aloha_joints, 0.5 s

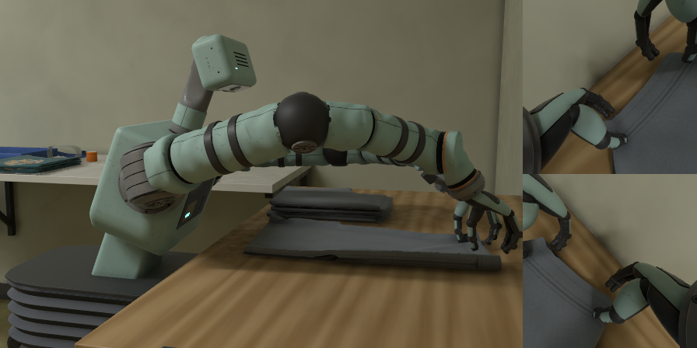R joints 128 49 -109 71 109 -50 64, 744 -107 42, -1 12 -99, 100 8 0, 40, tips 12 13 104, 17 66 105, 3 66 105. L joints 108 37 -71 66 87 -75 75, 739 27 21, -1 -13 -99, -100 9 0, 40, tips 13 -13 105, 18 -65 106, 3 -66 105. Torso joints 87. Base. Camera 528 -1231 325, -18 97 -14, 98 18 0
[1.879, 0.648, -1.236, 1.147, 1.515, -1.304, 1.307, 0.50, 0.013, -0.013, 0.105, 0.018, -0.065, 0.106, 0.003, -0.066, 0.105, 2.228, 0.848, -1.906, 1.239, 1.901, -0.871, 1.118, 0.50, 0.012, 0.013, 0.104, 0.017, 0.066, 0.105, 0.003, 0.066, 0.105, 0.087, 0.000, 0.000, 0.000]

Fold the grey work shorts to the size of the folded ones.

[1.878, 0.655, -1.235, 1.154, 1.517, -1.307, 1.309, 0.50, 0.013, -0.013, 0.104, 0.018, -0.065, 0.106, 0.003, -0.066, 0.105, 2.231, 0.847, -1.907, 1.244, 1.897, -0.871, 1.126, 0.49, 0.013, 0.013, 0.104, 0.017, 0.066, 0.105, 0.003, 0.066, 0.105, 0.087, 0.000, 0.000, 0.000]
